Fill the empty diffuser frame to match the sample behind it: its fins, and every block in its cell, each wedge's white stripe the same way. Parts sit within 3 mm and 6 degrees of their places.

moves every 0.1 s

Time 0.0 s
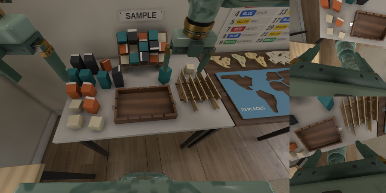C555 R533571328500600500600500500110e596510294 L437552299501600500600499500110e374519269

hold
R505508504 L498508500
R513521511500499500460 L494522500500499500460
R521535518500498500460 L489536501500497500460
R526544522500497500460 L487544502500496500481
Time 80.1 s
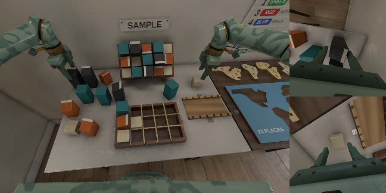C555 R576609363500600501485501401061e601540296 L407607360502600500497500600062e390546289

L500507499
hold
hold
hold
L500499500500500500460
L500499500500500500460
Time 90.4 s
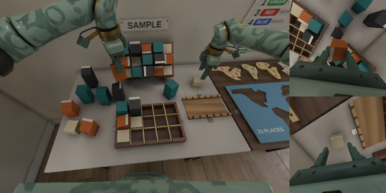C555 R576609363500600501484501401061e601540296 L475580339501600500458500591048e412539302

L545484459499516500500
L545485459499515500500e525496507
L546488459500516499500e532499508
L545495460499516500500
L537513466499513500500
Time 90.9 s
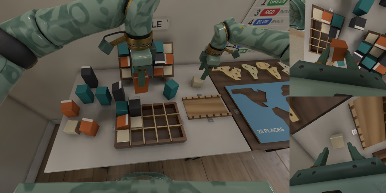C555 R576609363500600501485501401061e600540296 L498575318500600500485500599048e427536306

L527533475500509499500
L514549486500505499500
L504555495
L500550499e498536494
L499539500
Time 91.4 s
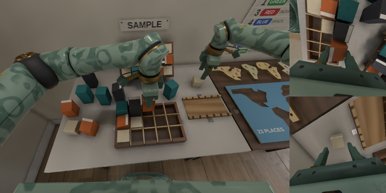C555 R576609363500600501485501401061e601540296 L504598313501600499491501600048e431552305

L499523500
L500510499
hold
L500500499
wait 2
L499504500
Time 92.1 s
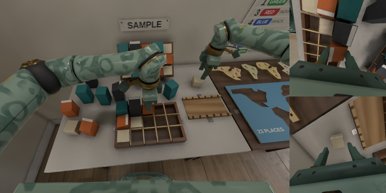C555 R576609363500600501484501401061e601540296 L504605313501600499491501600048e431557304

L499509499
L500512499e500501499
L500513500
L500517500
L499520499
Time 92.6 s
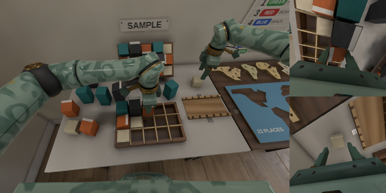C555 R576609363500600501484501401061e600540296 L504612314501600499491501600048e431559303

L500516499
L500510500500500500500
L500505499
hold
hold
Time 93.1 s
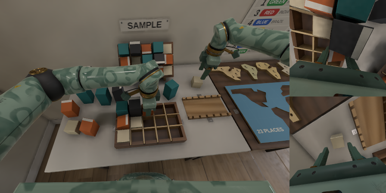C555 R576609363500600501485501401061e600540296 L504618314501600500491501600048e431562302

L500500499500500500514
hold
hold
hold
L500497500
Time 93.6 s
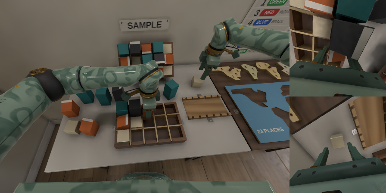C555 R576609363500600501484501401061e600540296 L504618313501600500491501600062e431562302

L499484500
L498468500
L493454502
L486449504500501500500
L473456509499502500500
